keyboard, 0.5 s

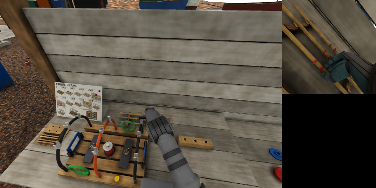R 56 789 549, -3 97 -24, 13 24 96, 12, tips 13 26 105, 20 50 105, 5 52 105. Base. Camera 817, 0 65 76, 100 0 0

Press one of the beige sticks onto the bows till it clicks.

> x12 thumb 0 5 -1 index 0 -4 -1 middle 0 -4 -2
